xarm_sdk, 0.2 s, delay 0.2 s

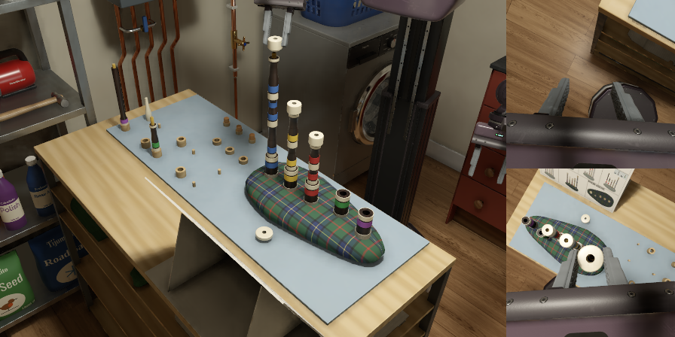R 500 -126 450, 44 18 -88, 38 -93 0, 32. L 260 352 141, 34 6 -94, 18 -98 0, 56. Base. Camera 1388 502 903, -63 -49 -60, -61 79 0
right.set_servo_cartesian([500.3, -126.1, 449.9, 179.7, -28.5, 22.2])
right.set_gripper_position(246)
left.set_servo_cartesian([259.9, 352.0, 140.9, 179.9, -20.2, 10.2])
left.set_gripper_position(433)
base.move(0.0, 0.0, 0.0)

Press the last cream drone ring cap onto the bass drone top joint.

right.set_servo_cartesian([500.5, -128.4, 449.3, 179.7, -28.5, 22.2])
right.set_gripper_position(2)
left.set_servo_cartesian([260.0, 351.9, 140.9, 179.9, -20.2, 10.2])
